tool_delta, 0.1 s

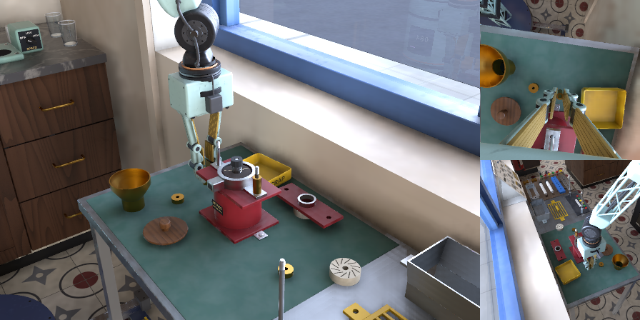R -94 618 1048, 0 100 0, 81 0 58, 17. Base. Camera 677, -1 49 87, 100 2 0

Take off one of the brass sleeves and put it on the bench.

R500499518499500500483 B500500500
